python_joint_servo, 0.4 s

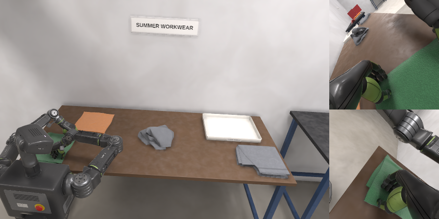R joints 93 19 -90 103 96 -50 -7, 388 100 18, 1 5 -100, 2 100 5, 29, tips 15 25 124, 21 69 125, 4 69 125, -12 68 122, -27 70 109. L joints 81 21 -63 52 102 -85 -63, 591 102 19, 1 -1 -100, 2 100 -1, 28, tips 15 -26 124, 21 -69 125, 4 -69 125, -12 -68 122, -27 -69 110. Torso joints 235. Base. Camera -751 -650 1154, 85 5 -52, 9 -100 5
right.servo_j([1.622, 0.332, -1.578, 1.794, 1.682, -0.876, -0.115])
right.gripper.move(0.029)
right.move_thumb(0.015, 0.025, 0.124)
right.move_index(0.021, 0.069, 0.125)
right.move_middle(0.004, 0.069, 0.125)
right.move_ring(-0.012, 0.068, 0.122)
right.move_little(-0.027, 0.070, 0.109)
left.servo_j([1.416, 0.371, -1.100, 0.904, 1.778, -1.492, -1.092])
left.gripper.move(0.028)
left.move_thumb(0.015, -0.026, 0.124)
left.move_index(0.021, -0.069, 0.125)
left.move_middle(0.004, -0.069, 0.125)
left.move_ring(-0.012, -0.068, 0.122)
left.move_little(-0.027, -0.069, 0.110)
torso.move(0.235)
base.move(0.000, 0.000, 0.000)

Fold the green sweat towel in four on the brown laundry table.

right.servo_j([1.622, 0.320, -1.583, 1.785, 1.678, -0.880, -0.111])
right.gripper.move(0.000)
right.move_thumb(0.020, 0.066, 0.107)
right.move_index(0.020, 0.045, 0.118)
right.move_middle(0.005, 0.055, 0.121)
right.move_ring(-0.012, 0.061, 0.121)
right.move_little(-0.027, 0.063, 0.109)
left.servo_j([1.407, 0.380, -1.097, 0.907, 1.780, -1.493, -1.100])
left.gripper.move(0.000)
left.move_thumb(0.020, -0.067, 0.107)
left.move_index(0.020, -0.046, 0.118)
left.move_middle(0.004, -0.056, 0.121)
left.move_ring(-0.012, -0.062, 0.122)
left.move_little(-0.027, -0.064, 0.110)
